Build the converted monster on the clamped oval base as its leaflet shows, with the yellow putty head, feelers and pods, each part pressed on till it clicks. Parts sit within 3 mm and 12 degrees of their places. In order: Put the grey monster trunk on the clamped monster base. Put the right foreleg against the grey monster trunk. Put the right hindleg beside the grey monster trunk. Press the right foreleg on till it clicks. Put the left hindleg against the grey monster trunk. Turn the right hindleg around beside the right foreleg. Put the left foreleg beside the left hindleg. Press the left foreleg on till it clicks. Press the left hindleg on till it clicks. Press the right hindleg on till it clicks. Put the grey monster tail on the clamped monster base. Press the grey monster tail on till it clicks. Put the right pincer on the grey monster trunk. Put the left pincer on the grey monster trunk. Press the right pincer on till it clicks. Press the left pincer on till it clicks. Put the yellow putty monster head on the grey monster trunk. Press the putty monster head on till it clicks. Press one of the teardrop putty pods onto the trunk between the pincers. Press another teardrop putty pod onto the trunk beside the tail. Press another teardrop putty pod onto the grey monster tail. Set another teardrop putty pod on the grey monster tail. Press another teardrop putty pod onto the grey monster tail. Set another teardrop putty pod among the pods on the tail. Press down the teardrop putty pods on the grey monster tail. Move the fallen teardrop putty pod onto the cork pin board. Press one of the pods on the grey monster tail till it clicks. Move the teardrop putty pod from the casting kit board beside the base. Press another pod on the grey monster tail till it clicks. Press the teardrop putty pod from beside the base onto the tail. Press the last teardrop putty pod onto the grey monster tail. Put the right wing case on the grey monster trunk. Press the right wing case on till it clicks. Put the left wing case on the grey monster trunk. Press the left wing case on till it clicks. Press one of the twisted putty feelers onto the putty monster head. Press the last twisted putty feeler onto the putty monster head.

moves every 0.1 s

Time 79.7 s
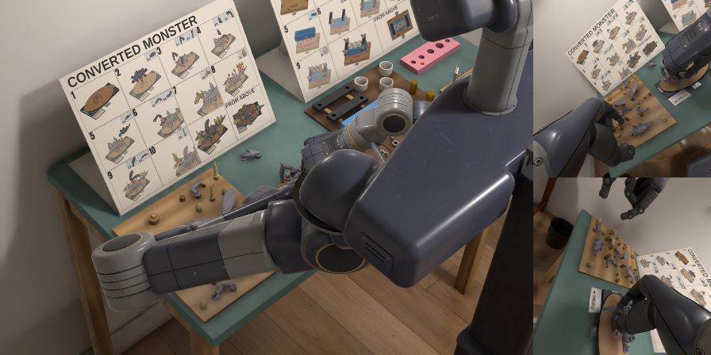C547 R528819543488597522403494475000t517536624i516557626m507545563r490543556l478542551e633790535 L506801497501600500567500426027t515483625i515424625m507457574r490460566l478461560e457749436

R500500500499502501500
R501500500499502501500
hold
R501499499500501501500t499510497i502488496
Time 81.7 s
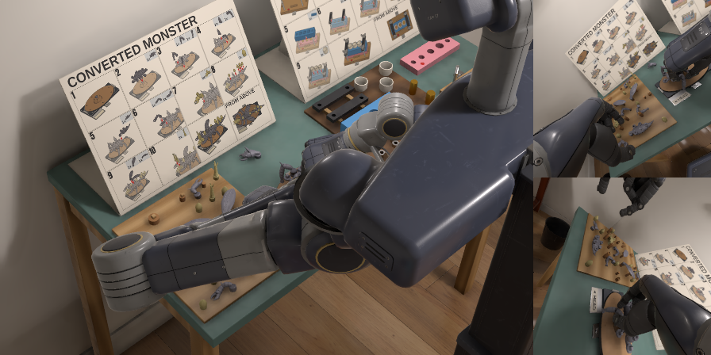C547 R528821544487597521403492477005t515533624i515560626m507545563r490543556l478542551e634790533 L506801497501600500567500426027t515483625i515424625m507457574r490460566l478461560e457749436

Rt500496500i499504499m500499505r500497503l501497503
Rt500499500i500502499m500499503r500498506l500498505
Rt500501500m499499506r500499504l500499503
Rm499501504l500500502
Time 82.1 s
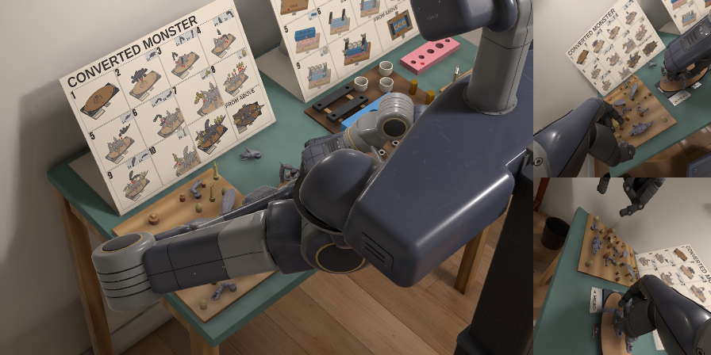C547 R528821544487597521403492477008t515531625i515563625m506543569r490540561l478539555e634790534 L506801497501600500567500426027t515483625i515424625m507457574r490460566l478461560e457749436

Ri500499500m500501504r500500502l501500502
Ri500499500m500500502
R501498499m500500502r500500502
R501495499m500500502r500500502l500500502
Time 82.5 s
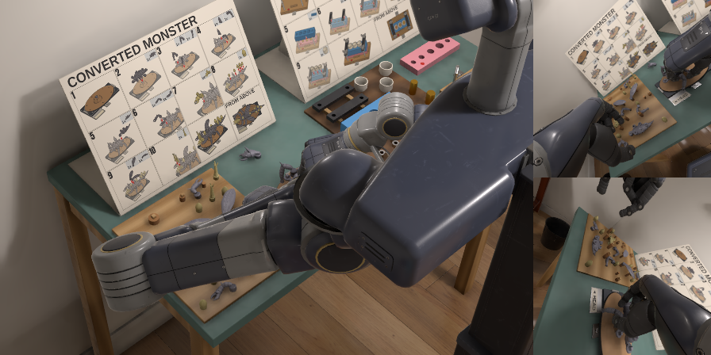C547 R528821544487597521403492477007t515531625i515562626m506544572r490540563l479539557e634790534 L506801497501600500567500426027t515483625i515424625m507457574r490460566l478461560e457749436

R501490499m500500502r500500502
R500483499r500500502l500500502
R501475501r500500502
R504468505499500499500
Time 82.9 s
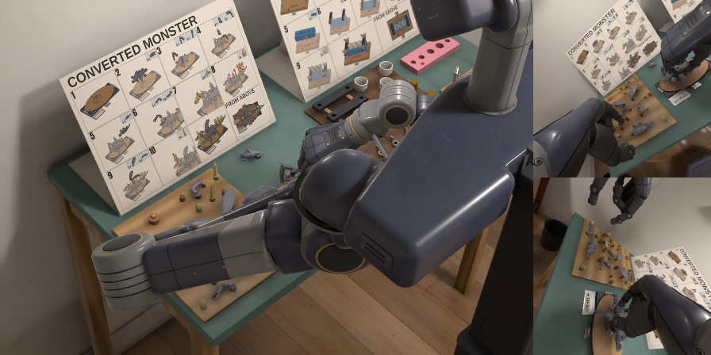C547 R528812544487597521403492478007t515531625i515562625m506544574r490540566l479539559e632791534 L506801497501600500567500426027t515483625i515424625m507457574r490460566l478461560e457749436

R513472517497500498500e494498511
R524485534494500496500e507491515
R532495545491500495500
R535499549490500494500
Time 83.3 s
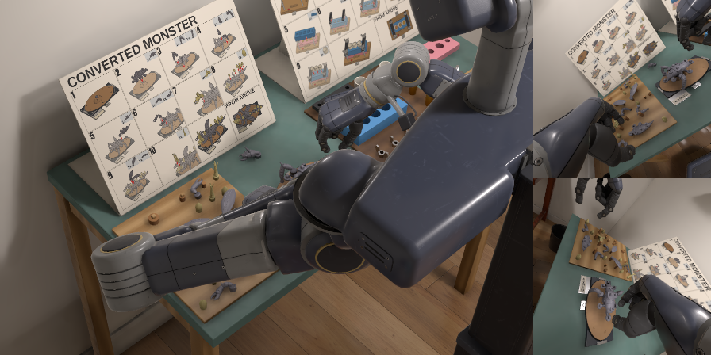C547 R539806559493599511403496478007t515531625i515562625m506544574r490540566l479539560e634787540 L506801497501600500567500426027t515483625i515424625m507457574r490460566l478461560e457749436

R533500546491500494500
R527499539493501495500
R520501528495501497500
R512506516497500498500
